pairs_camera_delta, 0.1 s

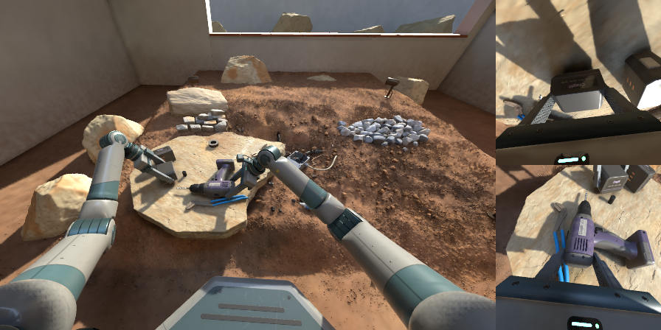R -82 107 749, -62 53 58, 4 -72 70, 67. L -395 40 825, 45 49 75, -45 -60 66, 105. Camera 817, 0 -74 -67

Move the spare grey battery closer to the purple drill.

R: position x=+0 y=+0 z=-1 rotation rx=+0.5 ry=-0.4 rz=-0.3 grip=-10 | L: position x=+0 y=+6 z=+5 rotation rx=+0.1 ry=+0.0 rz=-0.1 grip=-10
